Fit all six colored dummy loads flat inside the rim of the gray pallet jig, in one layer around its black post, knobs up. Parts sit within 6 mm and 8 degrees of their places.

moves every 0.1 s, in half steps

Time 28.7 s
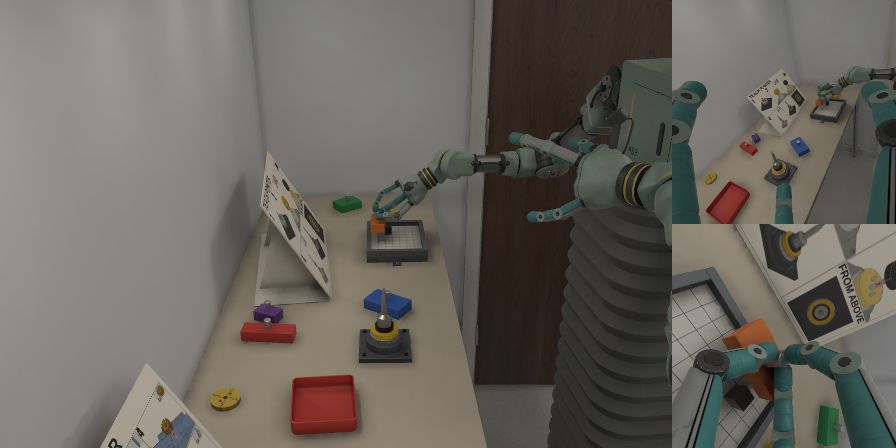C524 R524674660416554494467457584011t500484646i509504644m487506645e644642666 L582585490447510584580473553142t500582647i571459647m429459647e632647439

R501504503
R504504501
R503506499
R503510499
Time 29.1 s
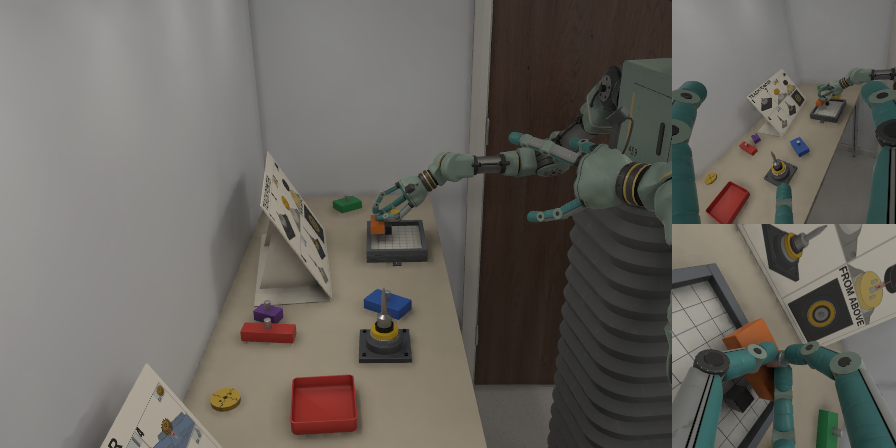C524 R524675661415552492466456583011t500484646i509504644m487506645e645641666 L582585490447510584580473553142t500582647i571459647m429459647e632647439

R503512499
R504510500
R507508498
R507506498
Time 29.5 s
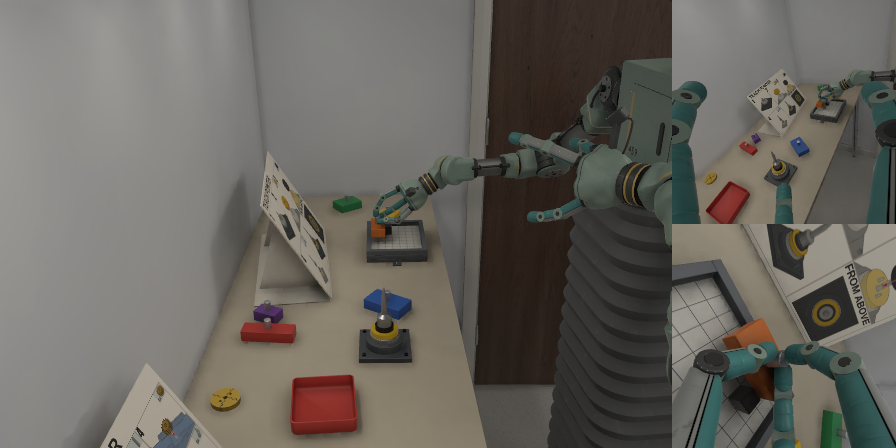C524 R524678660415552492466456583011t500484646i509504644m487506645e645642666 L582585490447510584580473553142t500582647i571459647m429459647e632647439

R504506500
R503508499
R501512498
R501514498
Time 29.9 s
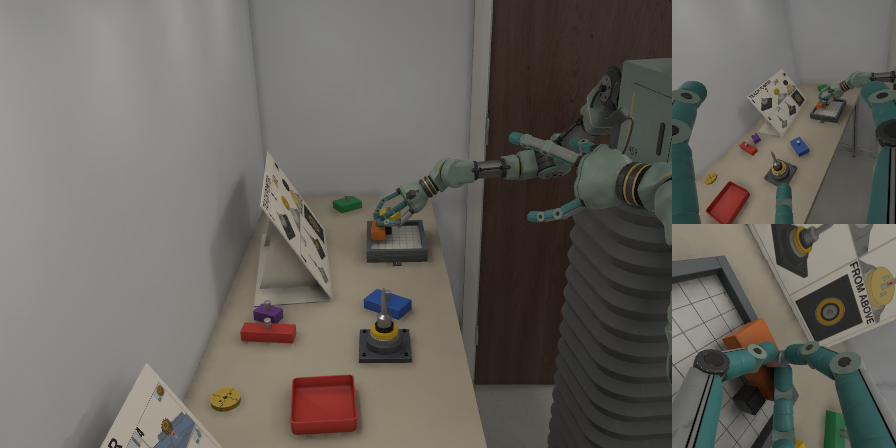C524 R524680660415552492466456583011t500484646i509504644m487506645e645642665 L582585490447510584580473553142t500582647i571459647m429459647e632647439

R503514499
R501510498t499508496m507492496
hold
R498502499
